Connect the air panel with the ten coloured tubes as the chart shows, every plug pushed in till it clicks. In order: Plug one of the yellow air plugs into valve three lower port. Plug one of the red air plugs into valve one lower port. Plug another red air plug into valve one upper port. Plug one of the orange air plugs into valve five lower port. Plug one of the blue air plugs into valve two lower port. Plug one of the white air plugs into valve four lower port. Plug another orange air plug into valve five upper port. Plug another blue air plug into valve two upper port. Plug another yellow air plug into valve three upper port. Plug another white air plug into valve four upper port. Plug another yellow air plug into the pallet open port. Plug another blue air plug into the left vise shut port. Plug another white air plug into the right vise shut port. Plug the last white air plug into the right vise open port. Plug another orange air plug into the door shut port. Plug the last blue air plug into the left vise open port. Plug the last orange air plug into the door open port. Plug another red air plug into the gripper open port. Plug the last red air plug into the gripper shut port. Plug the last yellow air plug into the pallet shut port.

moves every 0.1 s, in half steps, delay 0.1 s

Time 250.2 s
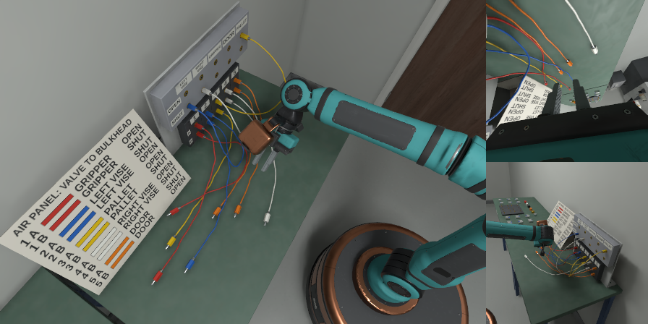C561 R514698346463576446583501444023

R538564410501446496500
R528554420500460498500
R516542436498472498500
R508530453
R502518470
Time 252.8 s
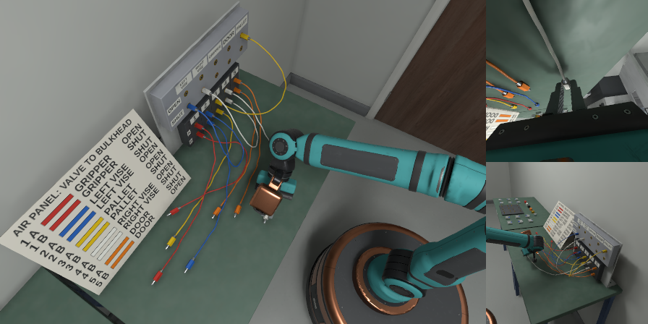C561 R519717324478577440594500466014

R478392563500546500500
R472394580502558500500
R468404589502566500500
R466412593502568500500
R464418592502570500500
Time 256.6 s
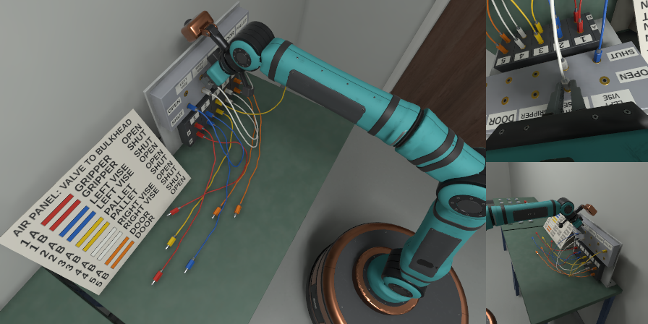C561 R473662406447578534446500416014

R493496505
hold
hold
R495496503
R493496503
hold
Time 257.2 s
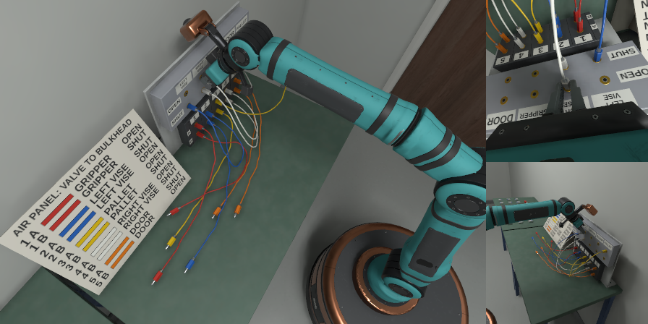C561 R473662406447578534446500416014

hold
R495496503
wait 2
R498496502502500502500
R500498500500500500510
R500498500500500500509
R502498498
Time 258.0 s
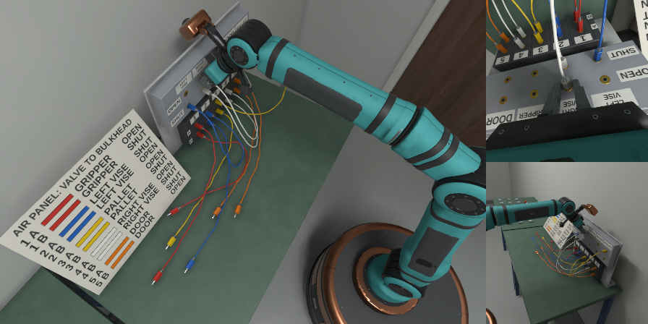C561 R472663406448579533446500416023

hold
R505494497502500502500
R510496494505500507500
R514496491506498511500
R516496491
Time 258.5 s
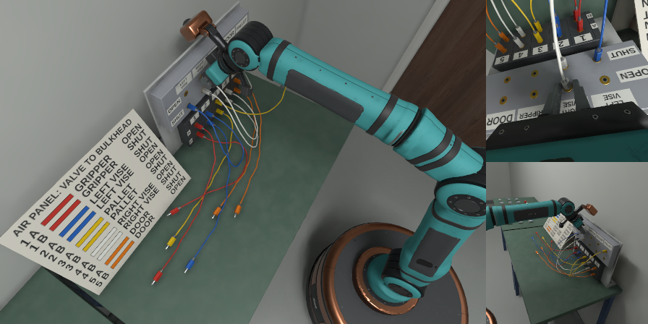C561 R473662405445576535447500415023

R509496496503500505477
hold
hold
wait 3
R497498503
R493498505
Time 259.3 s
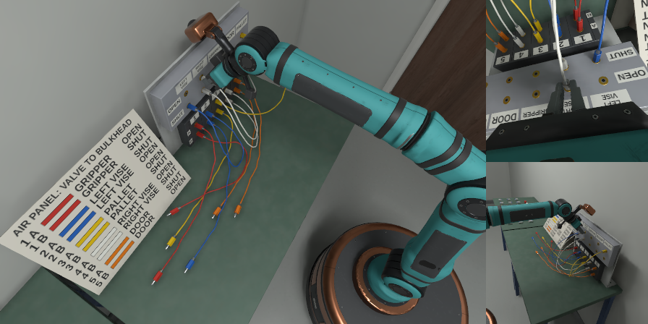C561 R474662405444574536447500415014

R488498510
R483498513
R481500512
R481500510
hold
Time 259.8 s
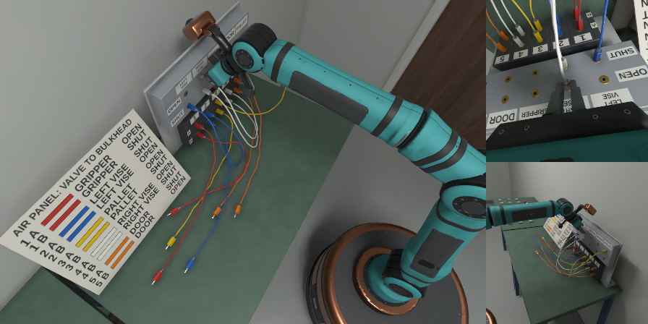C561 R473662406445576535447500415014

R483500511
R490500506
R495500503
R498500502
hold
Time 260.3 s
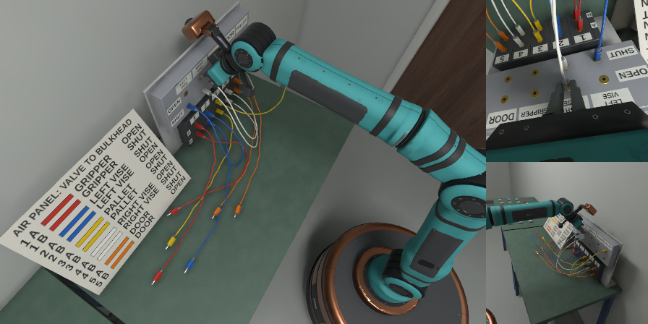C561 R473662406444575535447500415013

hold
R498498502
R500498500500500500510
hold
hold
